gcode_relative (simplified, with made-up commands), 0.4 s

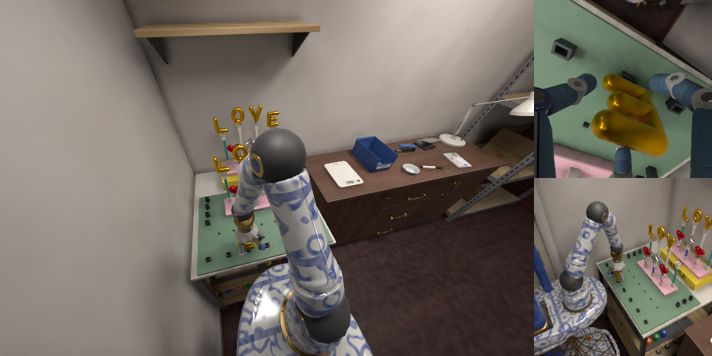R 365 126 75, 0 0 -100, 1 100 0, 61, tips 0 -39 147, 33 19 147, -34 20 147. Base. Head -14 45. Camera 19 132 814, 68 -17 -71, -24 -97 0

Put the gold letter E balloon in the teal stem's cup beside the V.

G91 G1 X0.1 Y0.2 Z-9.2 A0.0 B0.0 C0.0 S61.8
